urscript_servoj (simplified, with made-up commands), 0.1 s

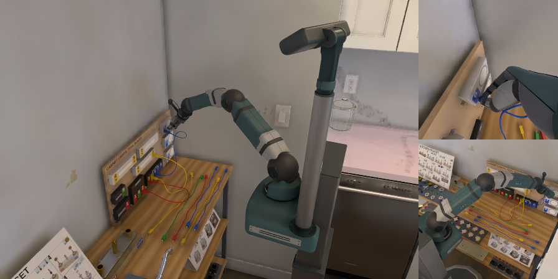R joints 29 54 63 25 76, 756 -345 1097, 61 33 -72, 8 -93 -36, 0, tips 14 39 123, 17 51 124, 7 45 63. Torso joints 752. Camera -151 1131 1940, 36 -81 -47, -91 -41 0
servoj([0.5064, 0.9356, 1.1072, 0.4397, 1.3258])
rq_move(255)
set_thumb([0.014, 0.039, 0.123])
set_index([0.017, 0.051, 0.124])
set_middle([0.007, 0.045, 0.063])
set_torso([0.752])

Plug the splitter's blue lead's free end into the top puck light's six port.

servoj([0.4945, 0.9594, 1.0635, 0.4675, 1.3387])
set_thumb([0.018, 0.064, 0.112])
set_index([0.021, 0.028, 0.112])
